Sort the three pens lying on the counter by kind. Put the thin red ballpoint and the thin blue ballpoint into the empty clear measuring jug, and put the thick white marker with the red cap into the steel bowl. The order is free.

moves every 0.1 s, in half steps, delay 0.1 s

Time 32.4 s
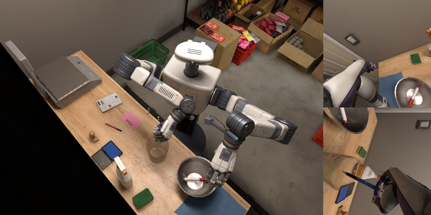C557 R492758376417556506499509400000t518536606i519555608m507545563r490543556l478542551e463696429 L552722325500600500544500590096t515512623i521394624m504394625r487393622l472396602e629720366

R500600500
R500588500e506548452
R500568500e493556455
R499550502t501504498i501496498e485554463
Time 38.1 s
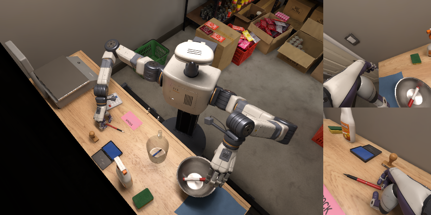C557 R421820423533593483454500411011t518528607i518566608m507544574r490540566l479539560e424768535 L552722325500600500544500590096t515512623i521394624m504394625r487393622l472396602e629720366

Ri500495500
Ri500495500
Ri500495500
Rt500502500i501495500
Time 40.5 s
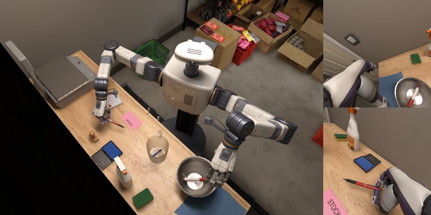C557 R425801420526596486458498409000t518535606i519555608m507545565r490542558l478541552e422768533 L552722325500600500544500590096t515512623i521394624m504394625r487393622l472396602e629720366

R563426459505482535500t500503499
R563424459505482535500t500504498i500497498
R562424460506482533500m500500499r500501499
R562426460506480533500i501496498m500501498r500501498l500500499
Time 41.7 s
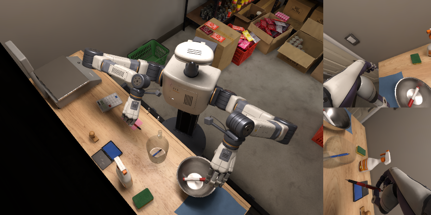C557 R461758396458591495501495400000t518535606i519555608m507545563r490543557l478542552e411723469 L552722325500600500544500590096t515512623i521394624m504394625r487393622l472396602e629720366

R579466450506482533500m500500502
R582476449505482535500r500500501
R585490446505482535500t501504498
R583502445504482530500i501496498
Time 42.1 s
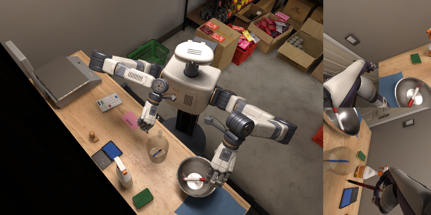C557 R476749385438578492515502401000t518535606i519555608m507544566r490542559l479541553e428707449 L552722325500600500544500590096t515512623i521394624m504394625r487393622l472396602e629720366

R570512454504486524500t501505498m500500499r500500499l500500499
R552516468502490517500r500500498e562484454
R527512482500494508500i501495497m500500498r500501498l500501498e535490478
Rm500501498r500501498
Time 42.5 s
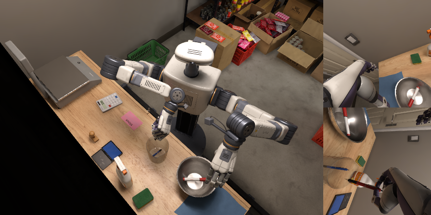C557 R491751375425565488523509403000t519535607i519555608m507544565r490542558l478541553e445702434 L552722325500600500544500590096t515512623i521394624m504394625r487393622l472396602e629720366

Rt500504498i500496498
Rt500503498i500497498m499500500r500500501l501500501
R500504500m500499502l501499502
R500522500r500499502
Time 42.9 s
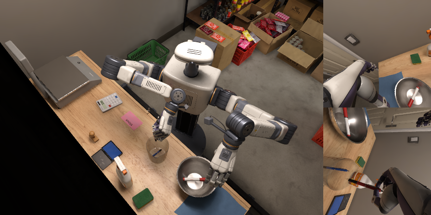C557 R492751374425565487524508403000t518535606i519555608m506545564r490543557l478542552e446701433 L552722325500600500544500590096t515512623i521394624m504394625r487393622l472396602e629720366

R499544502502498501500m500500502
R499570502
R500586500
R501594498
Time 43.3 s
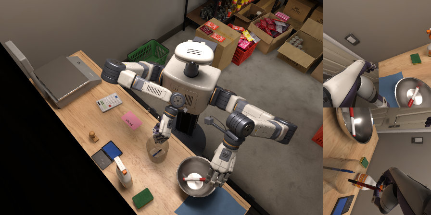C557 R492760374425565486525509404000t518535606i519555608m507544566r490542559l479541553e446704430 L552722325500600500544500590096t515512623i521394624m504394625r487393622l472396602e629720366

R500590500
R500578500
R500562500
R500548500
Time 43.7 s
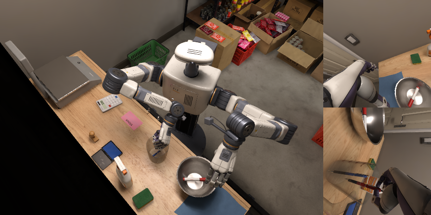C557 R492780374425565487525509404000t518535606i519555608m506545566r490542559l479541553e447711422 L552722325500600500544500590096t515512623i521394624m504394625r487393622l472396602e629720366

R500538500t500502499i500498499
R500522500t500501500i500499500
Rt500499500i500501500
Rt500496501i500503500
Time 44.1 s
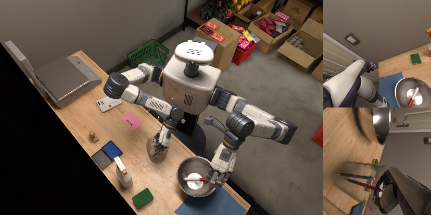C557 R492787374425565487525509404000t518535606i519555608m506545566r490542559l479541553e449715418 L552722325500600500544500590096t515512623i521394624m504394625r487393622l472396602e629720366

Rt500494501i499506500
Rt500496500i499508500m500500502r500499503l500499502
Rm500501503r500499505l501498503
Rm500499506
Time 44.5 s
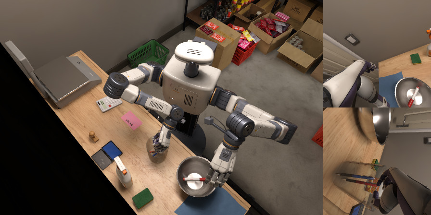C557 R492787374425565486525509404008t518530607i518562608m506545567r490541560l479540554e449715418 L552722325500600500544500590096t515512623i521394624m504394625r487393622l472396602e629720366

Rt499501500r500499504l501499503
Rm500499504r500500502l500500502
Rr500500502
Rm500500502l500500501
Rl500500501
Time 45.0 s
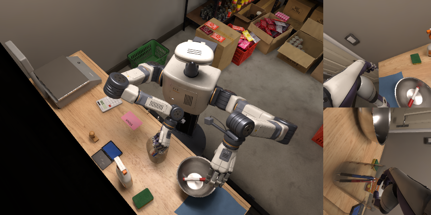C557 R492787374425565486525509404008t517531607i518564608m506544573r490541565l479539558e449715419 L552722325500600500544500590096t515512623i521394624m504394625r487393622l472396602e629720366

R500496500l500500501
R500478500
R500456500
R499432502
R500416500
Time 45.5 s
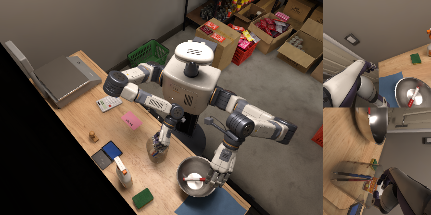C557 R492782374425565486525509404008t517531607i518564608m506543574r490541566l479539559e448713421 L552722325500600500544500590096t515512623i521394624m504394625r487393622l472396602e629720366

R500408500
R500412500
R500428500
R500448500
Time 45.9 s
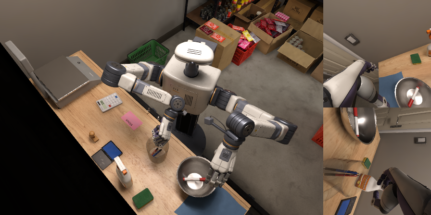C557 R492764374425565486525509404008t517531607i518564608m506543574r490541566l479539559e446705429 L552722325500600500544500590096t515512623i521394624m504394625r487393622l472396602e629720366

R500474500
hold
hold
hold
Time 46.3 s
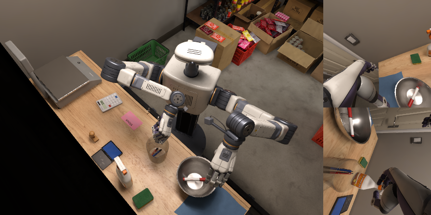C557 R492757374425565486525509404008t517531607i518564608m506543574r490541566l479539559e446703432 L552722325500600500544500590096t515512623i521394624m504394625r487393622l472396602e629720366

hold
hold
hold
hold
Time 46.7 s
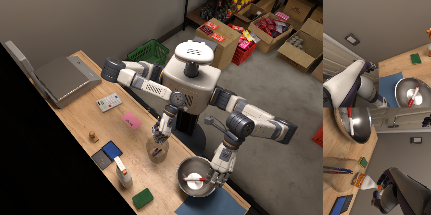C557 R492757374425565486525509404008t517531607i518564608m506543574r490541566l479539559e446703431 L552722325500600500544500590096t515512623i521394624m504394625r487393622l472396602e629720366

hold
hold
hold
hold
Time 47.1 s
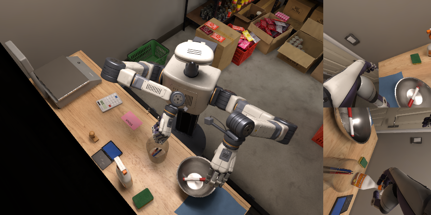C557 R492757374425565486525509404008t517531607i518564608m506543574r490541566l479539559e446703431 L552722325500600500544500590096t515512623i521394624m504394625r487393622l472396602e629720366

done
